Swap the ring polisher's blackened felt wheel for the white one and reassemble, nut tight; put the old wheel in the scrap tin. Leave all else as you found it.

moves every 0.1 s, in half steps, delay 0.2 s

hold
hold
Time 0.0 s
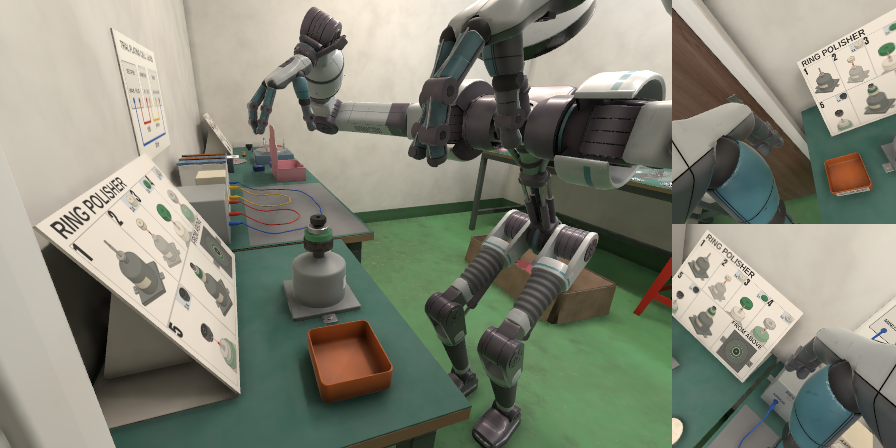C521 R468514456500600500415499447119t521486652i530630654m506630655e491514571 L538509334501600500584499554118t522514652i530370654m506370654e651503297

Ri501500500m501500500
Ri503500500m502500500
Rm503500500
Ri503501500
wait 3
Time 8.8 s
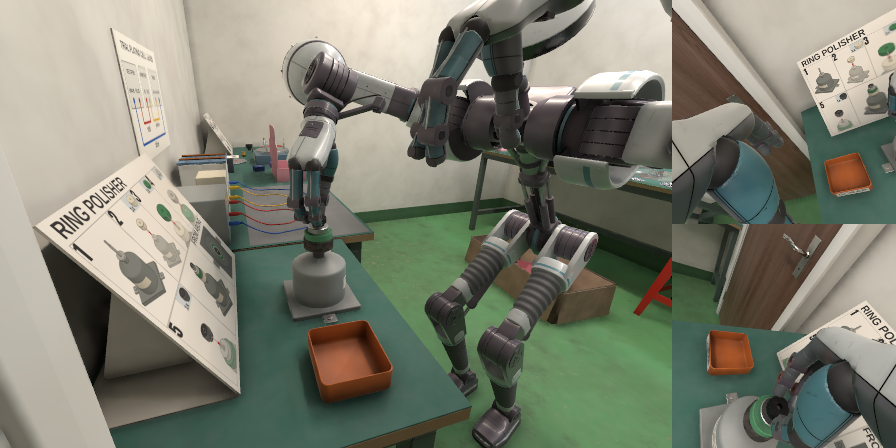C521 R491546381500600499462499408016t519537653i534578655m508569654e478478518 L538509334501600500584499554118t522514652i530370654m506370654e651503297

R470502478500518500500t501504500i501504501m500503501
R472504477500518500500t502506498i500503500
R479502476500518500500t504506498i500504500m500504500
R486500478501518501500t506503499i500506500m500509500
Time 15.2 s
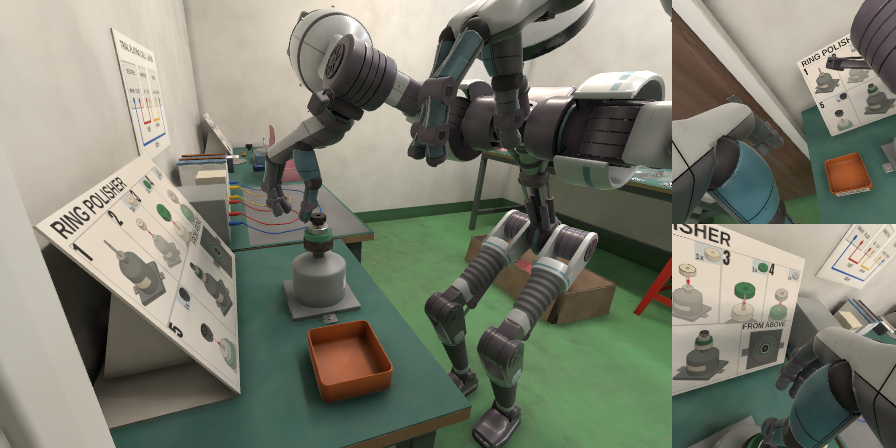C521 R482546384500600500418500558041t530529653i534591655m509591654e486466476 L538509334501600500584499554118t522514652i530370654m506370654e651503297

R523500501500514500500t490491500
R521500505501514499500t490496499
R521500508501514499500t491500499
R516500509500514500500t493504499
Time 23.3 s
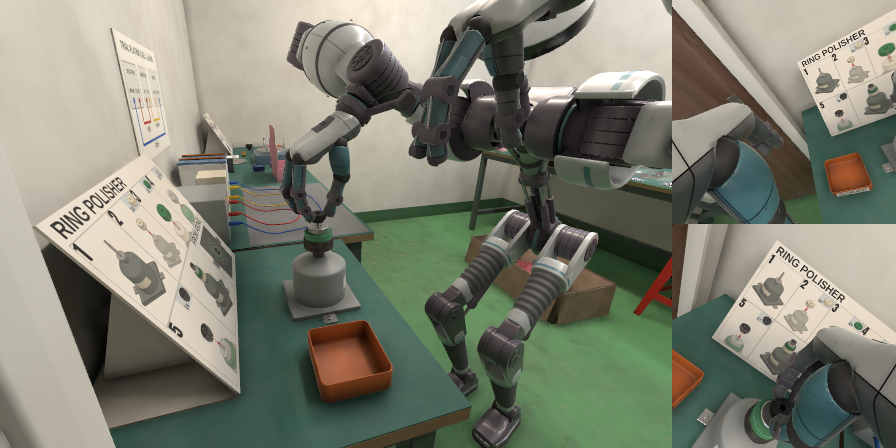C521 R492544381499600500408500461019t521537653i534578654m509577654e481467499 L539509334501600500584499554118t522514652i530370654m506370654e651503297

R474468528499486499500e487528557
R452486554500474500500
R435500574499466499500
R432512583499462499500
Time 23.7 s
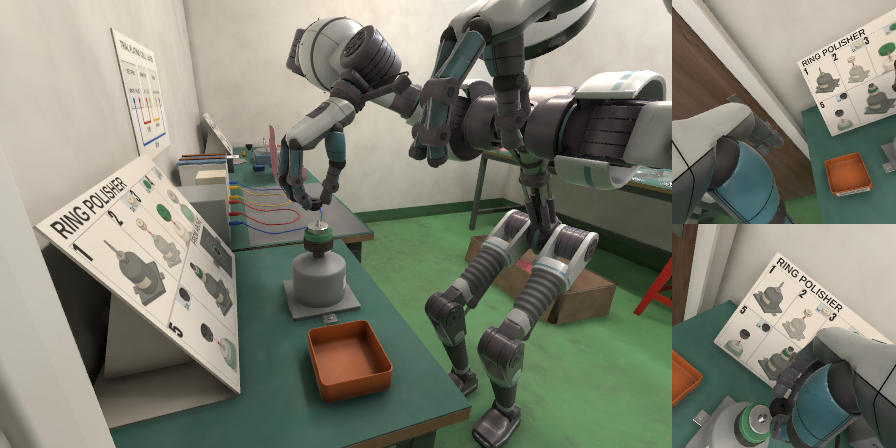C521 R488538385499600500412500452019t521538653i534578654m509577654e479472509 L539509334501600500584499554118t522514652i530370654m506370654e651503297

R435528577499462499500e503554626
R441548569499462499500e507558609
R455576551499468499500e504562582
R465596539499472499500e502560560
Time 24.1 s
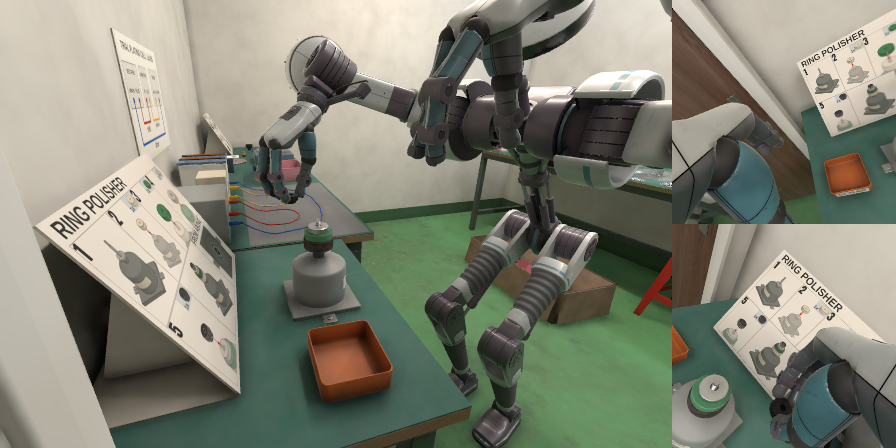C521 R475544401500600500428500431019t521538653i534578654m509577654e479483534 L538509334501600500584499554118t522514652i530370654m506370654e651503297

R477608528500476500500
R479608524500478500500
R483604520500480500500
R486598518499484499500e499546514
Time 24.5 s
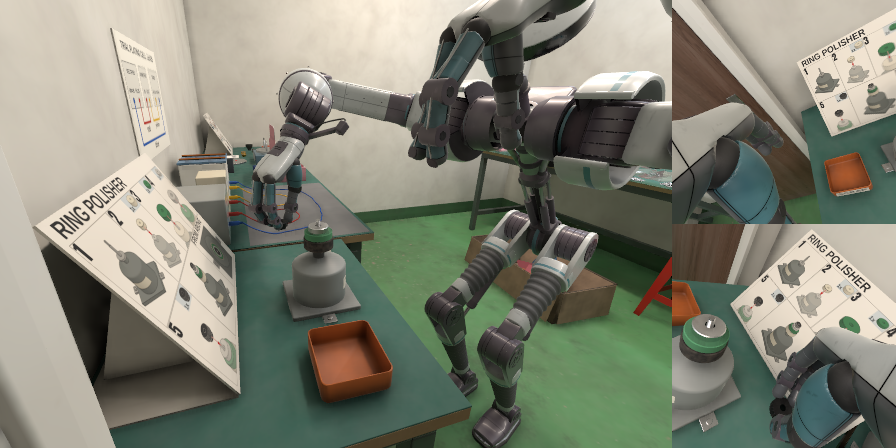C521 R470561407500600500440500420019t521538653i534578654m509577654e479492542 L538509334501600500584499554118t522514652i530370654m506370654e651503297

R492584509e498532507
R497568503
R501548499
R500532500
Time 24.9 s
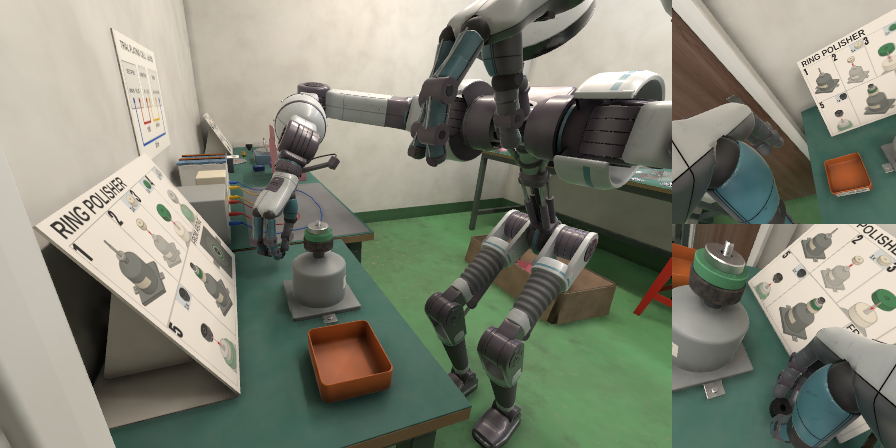C521 R467581410500600500447500415019t521538653i534578654m509577654e478502545 L538509334501600500584499554118t522514652i530370654m506370654e651503297

R500514500
hold
hold
hold
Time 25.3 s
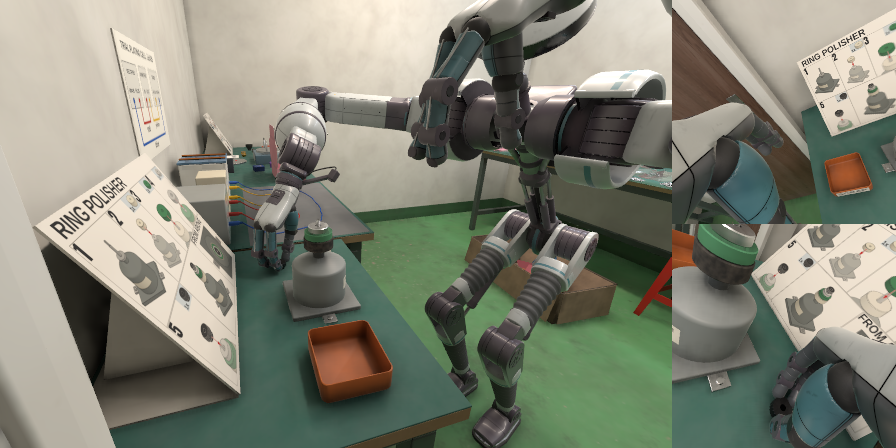C521 R467585410500600500447500415019t521538653i534578654m509577654e478504545 L538509334501600500584499554118t522514652i530370654m506370654e651503297

R500502500500496500500t502512497i499494498m500495498 Lt500497501i500503501m500503500
R500500500500492500500t501500500i500499500m500499500 Lt500494501i500507501m500507500
Rt500499500i500501500m500501500 Lt500491501i500510501m500510500
Lt500489500i500510500m500511500
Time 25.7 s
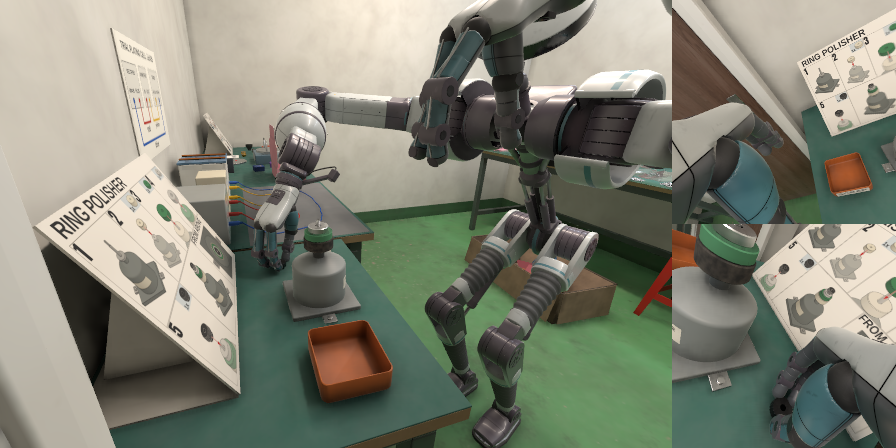C521 R467585410500600500449500414020t521537653i534578655m509578654e478504545 L538509334501600500584499554118t522512652i530372654m506372654e651503297

Rt500500499i500501500m500501500 Lt500489500i500509500m500511500
R500496500t500499500i500501500m500501500 Lt500489500i500510500m500511500
R500474500t500495500i500505500m500505500 Lt500494500i500510500m500511500
R500444500500502500500t500491500i499509500m500510500 Lt500494500i500503500m500505500
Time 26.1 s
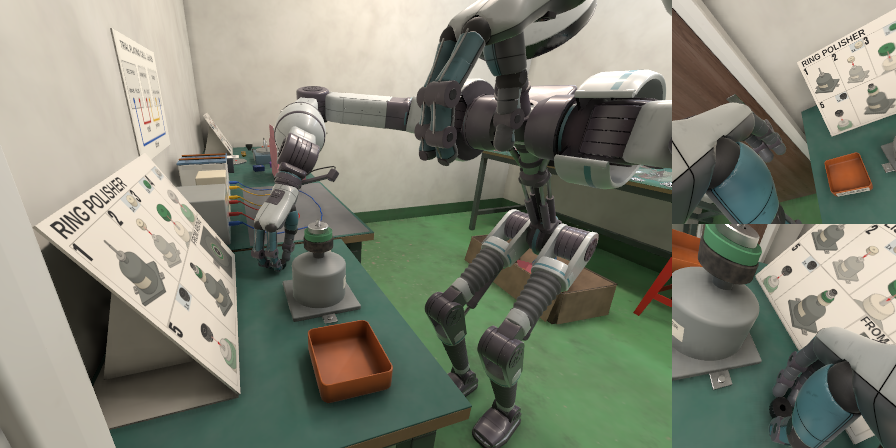C521 R467585410500600500450500413024t521535653i534580655m509579654e478504545 L538509334501600500584499554089t522497653i530387655m506387654e651503297

R501416499500504500500t500490500i500510500m500512500e504462504 Lt500495500i500503500m500504500
R506402495t500490500i500510500m500511500e507452499 Lt500495500i500503500
R511394488500498500500t500490500i500510500m500510500e506450492 Lt500488500i500508500m500505500
R515392481500494500500t501492500i500509500m500508500e505454490 Lt500499500i500499500m500501500
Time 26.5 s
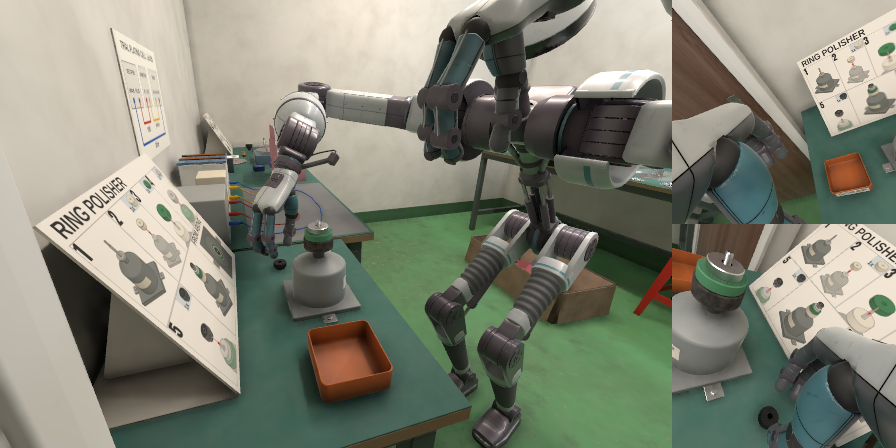C521 R467571409500600499449499414046t521524653i534591655m509592654e479498546 L538509334501600500584499554076t522490653i530394655m506394654e651503297

R520390477501492499500e504452483 Lt500496500i500503500m500502500
R524394470503490500500e501452477 Lt499504500i500498500m500499500
R539412454500488500500t500499500e498452456
R555434435500488500500 Lt500503500
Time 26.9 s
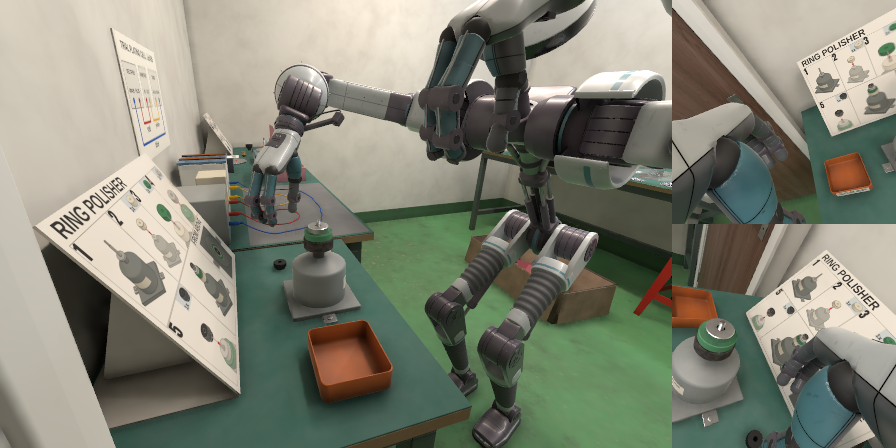C521 R471549405500600500453500412062t522517653i534600655m509599654e480489543 L538509334501600500584499554068t522486653i530397655m506396654e651503297

R567466422501486499500
R571488415500486500500
R568512420500488500500e488486414
R559522431500490500500e490492423
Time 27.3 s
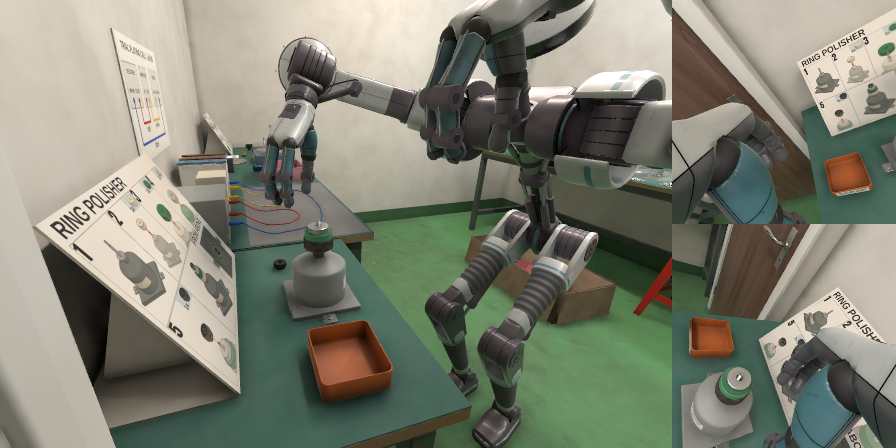C521 R482540393500600500460500408063t521516653i534600655m509600654e479483533 L539509334501600500584499554072t521488653i530395655m506396654e651503297

R535536458e491506451
R515548484e493518477
R501554499e493522498
R499546501
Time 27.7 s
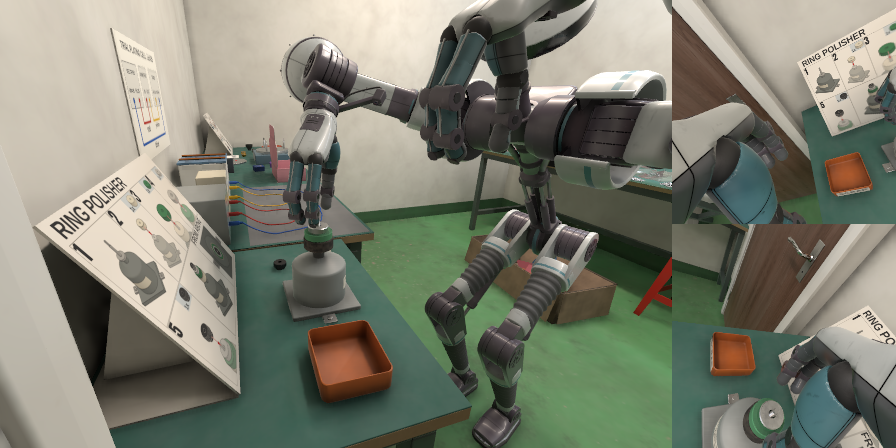C521 R492545381500600501466501406063t521516653i534600655m509600654e477481518 L539509334501600500584499554072t521488653i530395655m506396654e651503297

R499528501
hold
hold
hold
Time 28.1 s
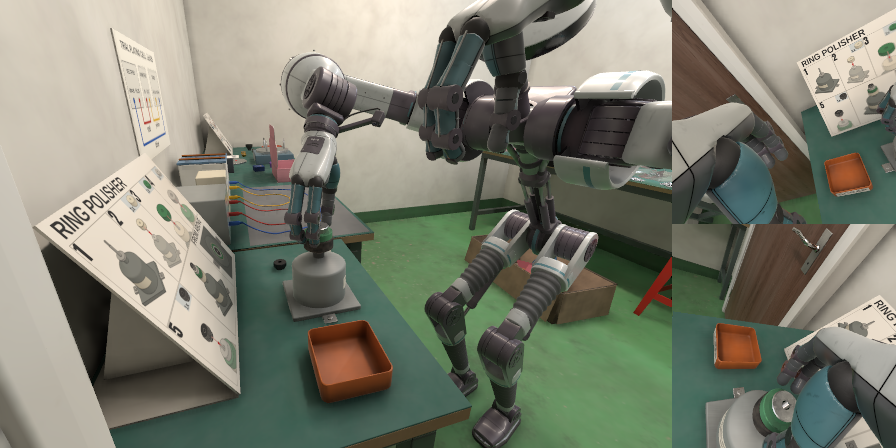C521 R492553381500600500466500406063t521516653i534600655m509600654e475485517 L538509334501600500584499554072t521488653i530395655m506396654e651503297

hold
R500500500t500504500i500496500m500497500
Rt500505500i500495500m500495500
Rt500505500i500495500
Rt500504500i500495500m500495500
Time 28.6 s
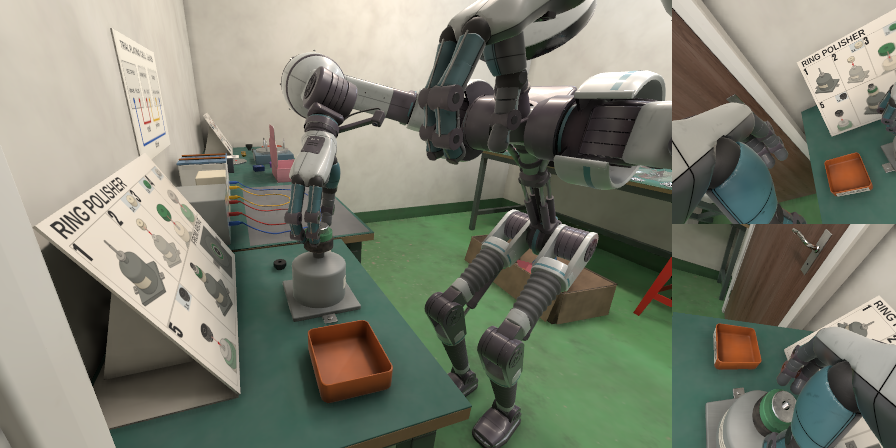C521 R492553381500600500466500406059t522518653i534598655m509598654e475485517 L538509334501600500584499554072t521488653i530395655m506396654e651503297

Rt500504500i500494500m500496500
Ri500494500m500496500
Rt500504500i500494500m500496500
Rt500499500i500499500m500496500
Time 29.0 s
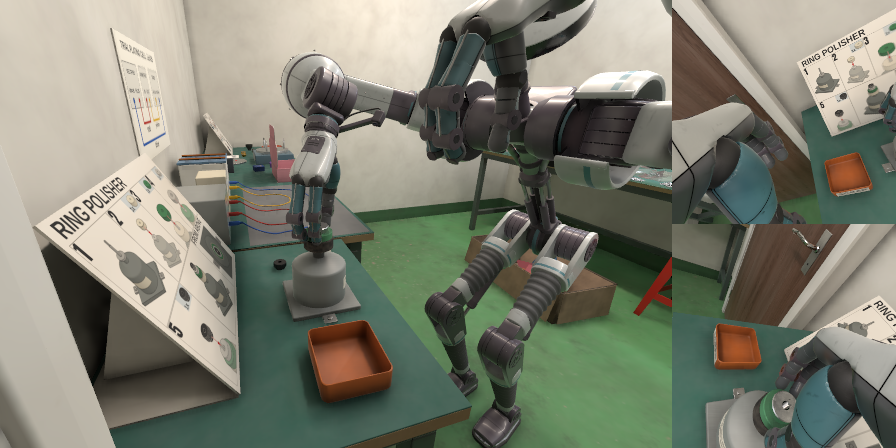C521 R492553381500600500466500406047t522523653i534591655m509592654e475485517 L538509334501600500584499554072t521488653i530395655m506396654e651503297

Rm500496501
Rt500504499i499496499m500499500
Rt500510499i499493499m500498499
Rt501515498i499491499m500495498
R500486500t501515498
R500464500t501515497i499490498m500493498
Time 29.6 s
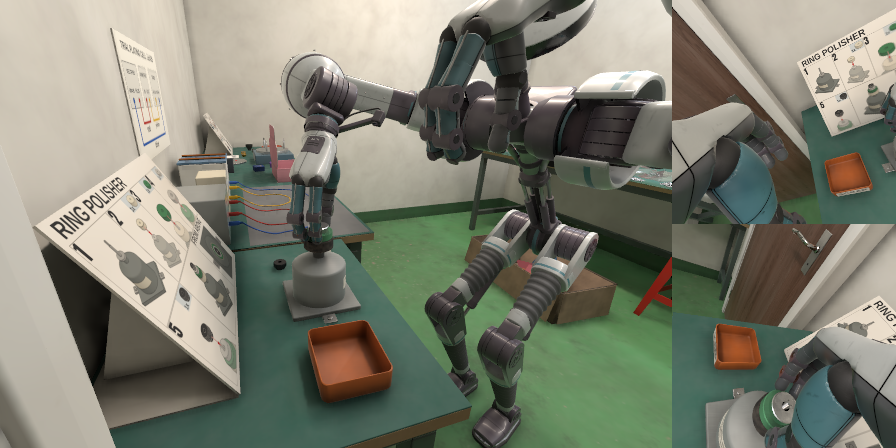C521 R492553381500600500466500406045t521523653i534589655m509589655e475485517 L538509334501600500584499554072t521488653i530395655m506396654e651503297

R500442500
R500436500500498500500e508472506
R494444511500500500500e509474516 L491506511500504500500
R481460527500502500500e508486533 L472520528501514501500
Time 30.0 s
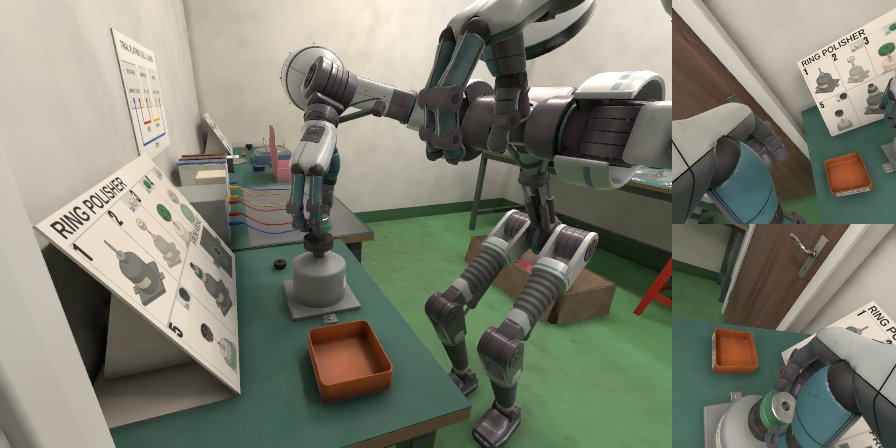C521 R492545381500600500466500406043t521525653i534588655m509588654e477481518 L538509334501600500584499554072t521488653i530395655m506396654e651503297

R467480553500506500500e508500560 L450534550499524501500
R452496575500506500500e510514580 L435546566499530501500
R443500586500508500500e513518590 L425550575500534500500
R443504589500508497500e516524590 L425550578500536500500
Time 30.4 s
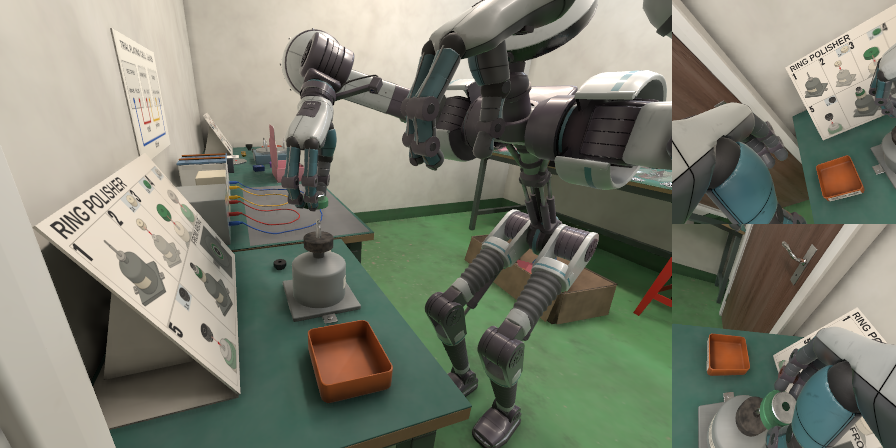C521 R488538388500600500464500407043t521524653i534588655m509588654e478481529 L532513340500600500590500544072t521488653i530395655m506396654e644505297

R446502586500508500500t503515498e519526590 L425550575501536501500
R446504586500508500500e522528588 L426552574501534501500
R444504588500508500500e526524584 L426552574501532501500
R444504588501510499500e528522579 L425550575501530501500
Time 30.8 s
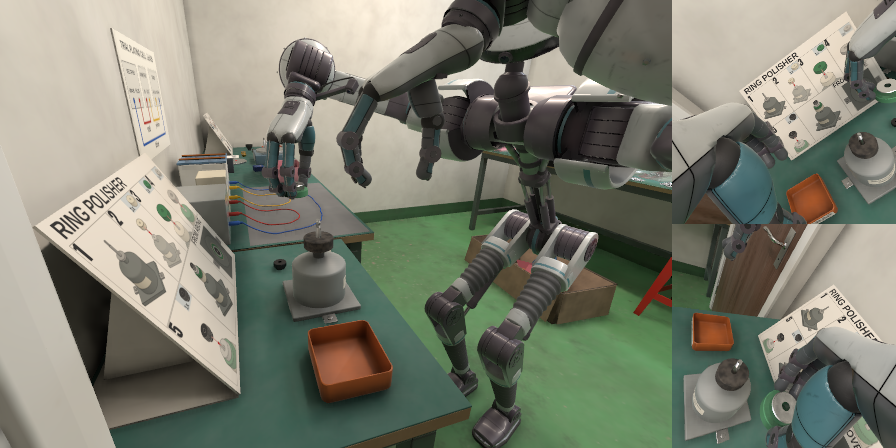C521 R476539406500600499459499409043t521524653i534588655m509588654e482486547 L517524356500600500598500521072t521488653i530395655m506396654e628510298

R445504589501510499500e530526575 L426552577501526501500
R444502588500508500500e533526575 L425552575501524501500
R444502588501508501500 L432548568501522501500
R444500588501508501500 L445536555500518500500
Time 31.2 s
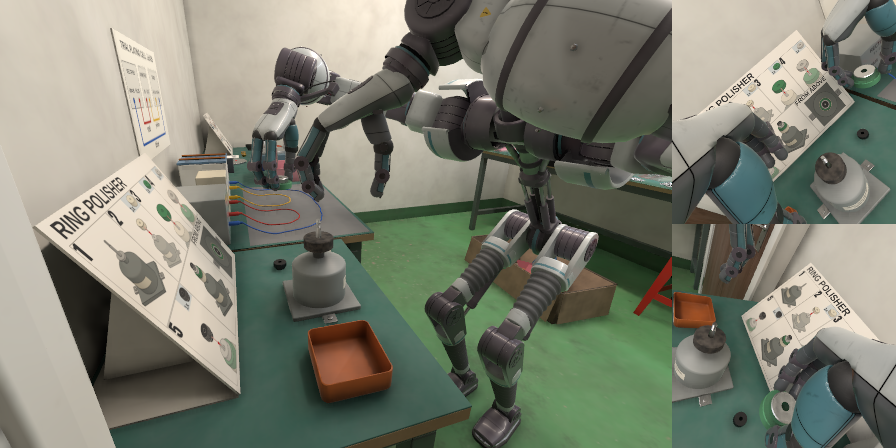C521 R467539421500600499454500411043t522524653i534588655m509588654e487490559 L504532369500600500600500503072t521488653i530395655m506396654e615513301

R452504581501508499500 L465524536500510503500
R458502567501506499500 L483510517500504503500
R472502544500504500500
R488500519501502501500
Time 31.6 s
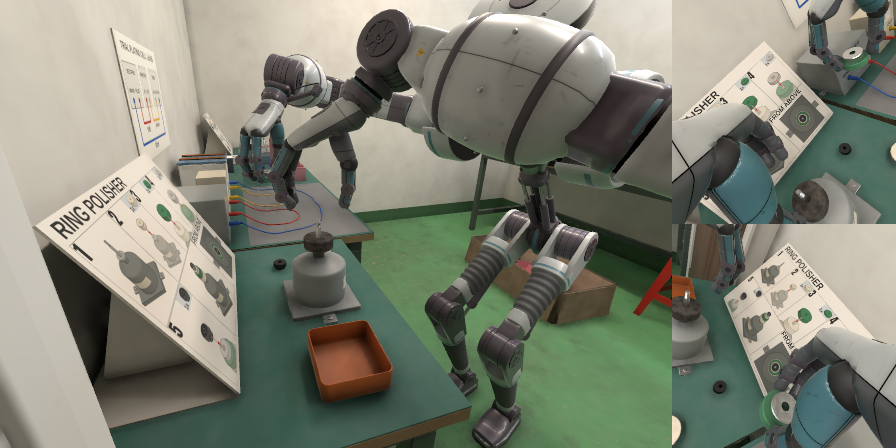C521 R454540440501600499448500414043t522524653i534588655m509588654e495497575 L492541381500600500600500490072t522488653i530395655m506396654e601518306

R498500504
hold
hold
L503516497t500498500i500501500m500502500
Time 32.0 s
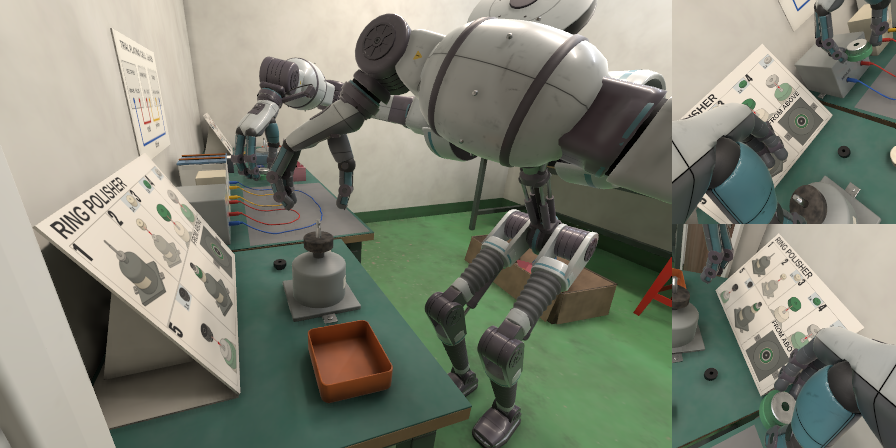C521 R452541444500600500447500415043t522524653i534588655m509588654e496498577 L492541381500600500599500490072t522488653i530395655m506396654e601518306

L506534495t500499500i500499500m499500500
L506554495t500495500i500502500m500501500
L504560496t500499500i500501500m500501500e514526495
Re501494501 L501558499i500499500m501500500e513524496
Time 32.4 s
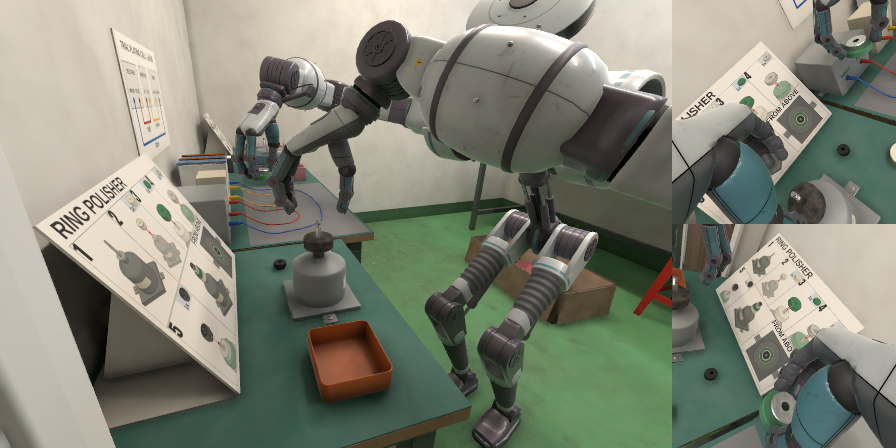C521 R452540445500600500447500415043t522524653i534588655m509588654e496498576 L493545380500600500599500490071t522487653i530395655m506396654e603522305

L500550500t500495500i500503500m500503500e507522499
L501536501t500499500i500501500m500501500
L501524501i500500499
L500508500i500501500m500501500
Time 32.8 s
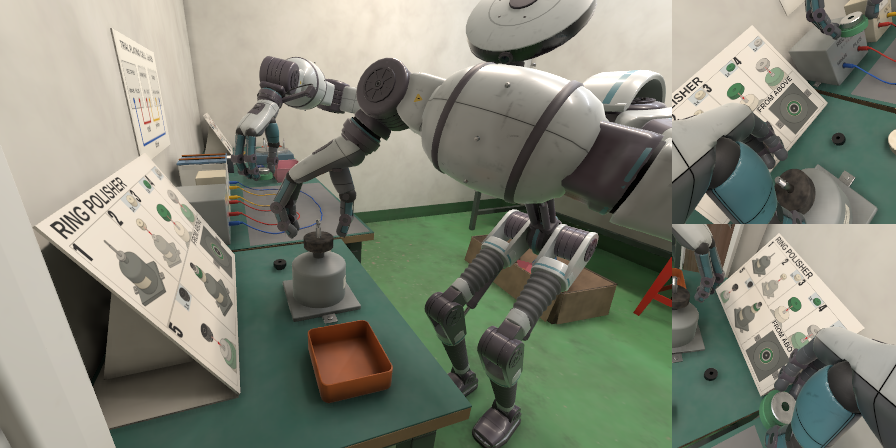C521 R452540444500600500447500415043t522524653i534588655m509588654e496497576 L493556380500600500599500490065t522484653i530397655m506398655e605526305

hold
Lt500501500i500502500
hold
hold
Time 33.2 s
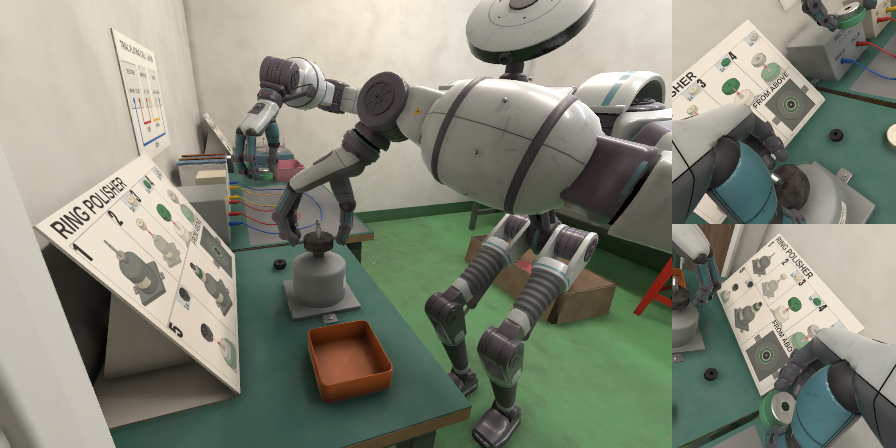C521 R452540444500600500447500415043t522524653i534588655m509588654e496497576 L493558380500600500599500490065t522485653i530399655m506399655e605527305

Lt500497500i500503500m500504500
Lt500495500i500505500m500505500
Li500505500m500505500
Lt500496500i500505500m500505500
Lt500496500i500505500m500505500
Lt500496500i500505500m500505500
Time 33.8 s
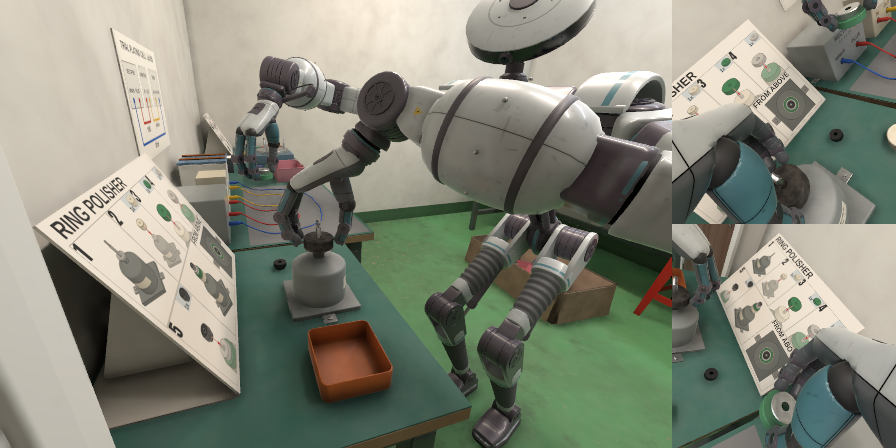C521 R452540444500600500447500415043t522524653i534588655m509588654e496497576 L493558380500600500599500490056t522481653i530404655m506404655e605527305

Lt500496500i500505500m500505500
Lt499500500i500501500m500501500
Lt500494499i500503499m500501499
Lt501488498i500506499m500502499
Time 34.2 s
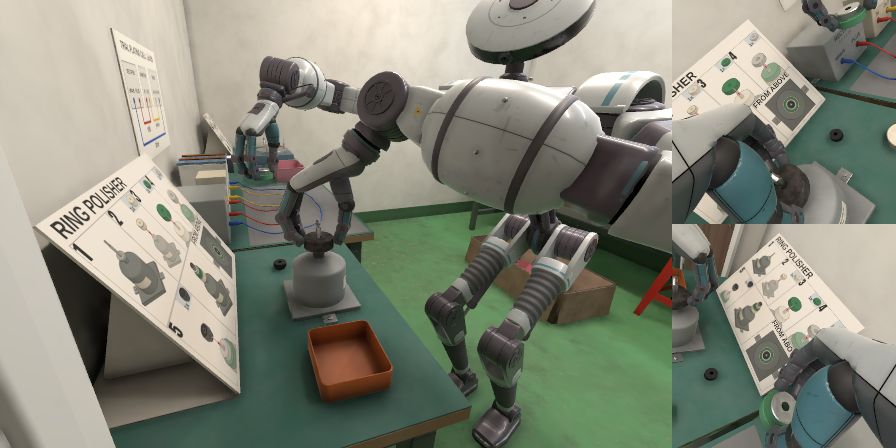C521 R452540444500600500447500415043t522524653i534588655m509588654e496497576 L493558380500600500599500490050t522479654i530408655m506409655e605527305

Lt501485498i500508499m500504499
Li500509499
L500490500t501486498i500510499m500506499
L500468500
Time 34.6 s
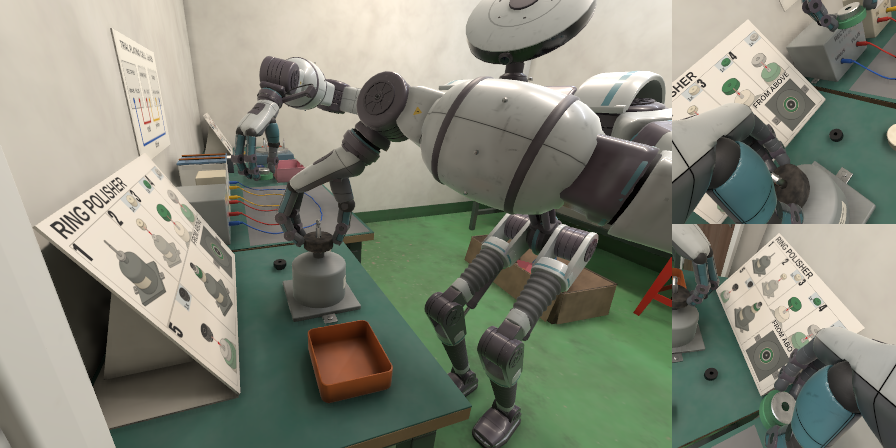C521 R452540444500600500447500415043t522524653i534588655m509588654e496497576 L493558380500600500599500490048t522477653i530408655m506409654e605527305

L500446500i500510498
L500434500
L500432500e489460502
Rt501516497 L500438500e491462502
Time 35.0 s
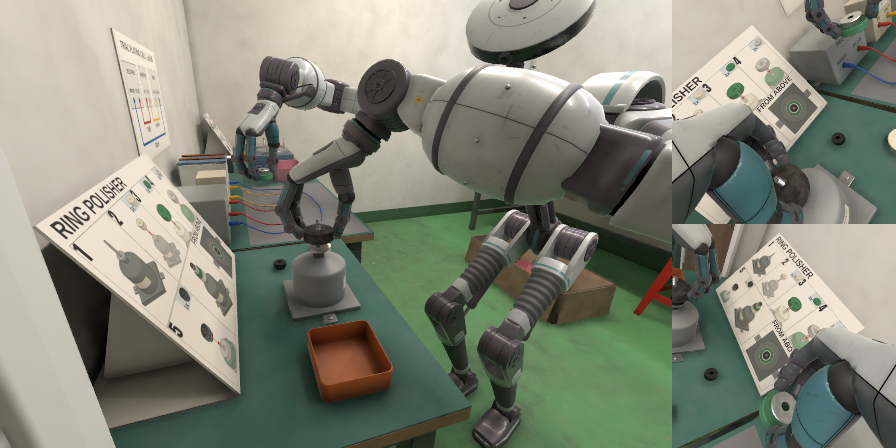C521 R452540444500600500447500415043t522524653i534588655m509588654e496497576 L493551380500600500599500490047t522477653i530409655m506409655e604523305

L503448489501504499500
L510462467501512499500
L520486439500520500500
L529512412500528500500
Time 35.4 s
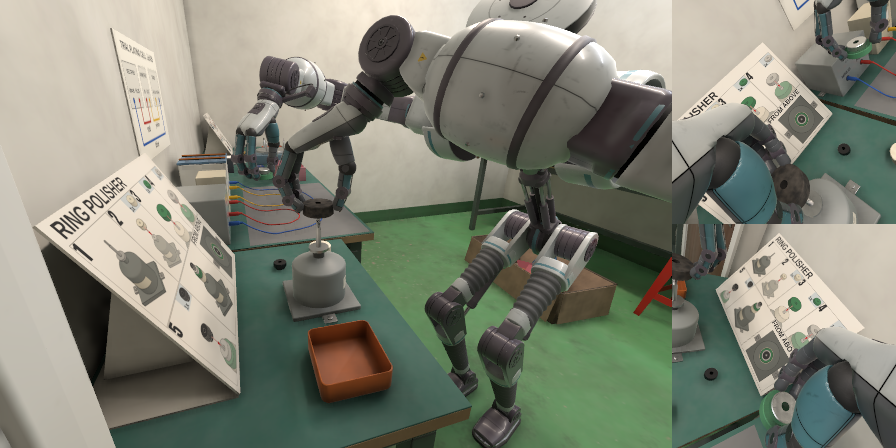C521 R452540445500600500447500415043t521524653i534588655m509588654e496497576 L493539379500600500599500488047t522477653i530409655m506409655e605517305

L532540401500532500500e585530475
L532560404500532500500
L529574412500530500500
L526582418501528499500
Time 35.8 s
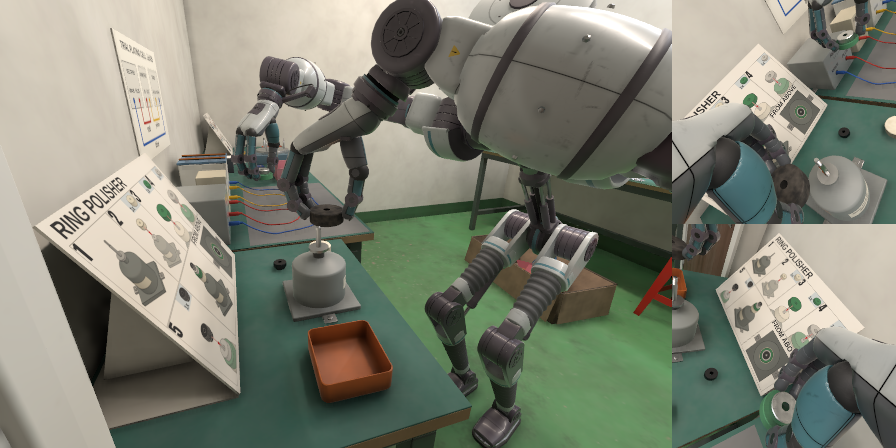C521 R452540444500600500447500415043t521524653i534588655m509588654e496497576 L498541365500600500596500472047t522477653i530409655m506409655e616521301

L524584419500526497500
L526584421499526499500e548532497
L524574428500524500500e541524498
L520560442500520500500
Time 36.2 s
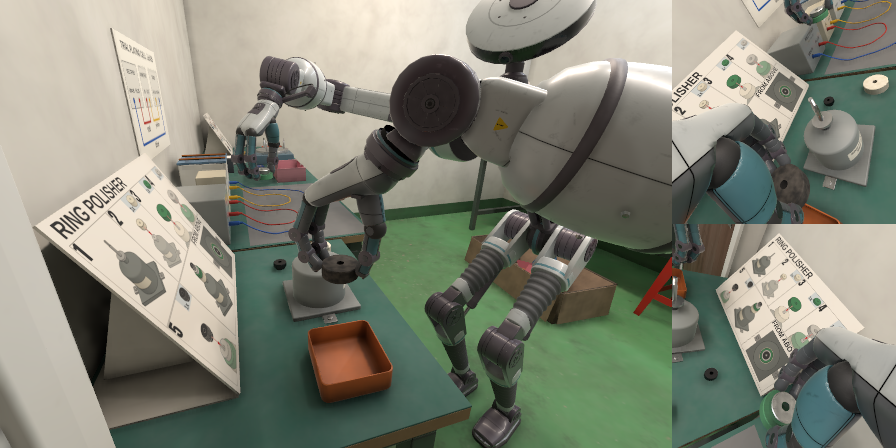C521 R452540444500600500447500415043t521524653i534588655m509588654e496497577 L504559346500600500587500451047t522477653i530409655m506409655e631531299

L514540461500514500500
L505518482
hold
hold
